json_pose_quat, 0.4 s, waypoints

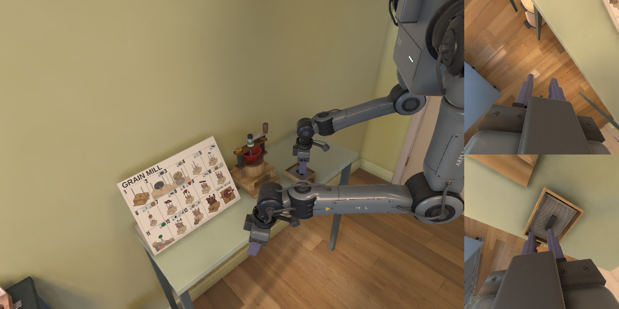R 314 -232 71, 0 0 -100, 2 -100 0, 25. L 435 270 167, 26 2 -97, 6 -100 0, 34. Base. Camera 300 790 908, 25 -77 -59, -96 -25 -9
{"right": {"position": [0.314, -0.232, 0.071], "rotation": [0.000, 1.000, 0.011, 0.000], "gripper": 0.025}, "left": {"position": [0.435, 0.270, 0.167], "rotation": [0.004, -0.991, -0.031, -0.131], "gripper": 0.034}, "base": [0.000, 0.000, 0.000]}

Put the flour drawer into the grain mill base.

{"right": {"position": [0.306, -0.218, 0.071], "rotation": [0.001, 0.973, 0.231, 0.000]}}
